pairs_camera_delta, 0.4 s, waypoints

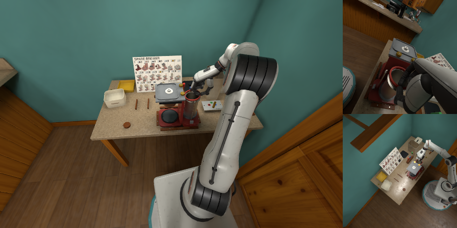R 184 -122 824, 0 73 69, -98 -13 14, 0, tips 24 55 154, 26 76 156, 9 64 89, -14 61 79, -31 59 72. Base. Camera 786, 0 -64 -77

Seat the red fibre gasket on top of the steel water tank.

position x=+0 y=+3 z=+2 rotation rx=+0.5 ry=+0.8 rz=-0.6 grip=+1 thumb thumb_x=+1 thumb_y=+5 thumb_z=-2 index index_x=+1 index_y=-6 index_z=-3 middle middle_x=+0 middle_y=-1 middle_z=+0 ring ring_x=+0 ring_y=+0 ring_z=+0 little little_x=+1 little_y=+0 little_z=+0 | base forward=+0 left=+0 turn_left=+0.0
